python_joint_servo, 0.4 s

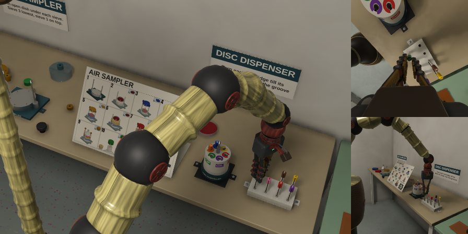R joints 1 35 27 74 0 44 -81, 698 -6 894, 0 0 -100, 98 -18 0, 13. Torso joints 263. Base. Camera -258 -481 2105, 53 49 -69, 71 -70 5
arm.servo_j([0.011, 0.614, 0.470, 1.293, 0.003, 0.759, -1.407])
arm.gripper.move(0.013)
torso.move(0.263)
base.move(0.000, 0.000, 0.000)

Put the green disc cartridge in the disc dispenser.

arm.servo_j([0.011, 0.589, 0.462, 1.302, 0.001, 0.784, -1.405])
arm.gripper.move(0.003)
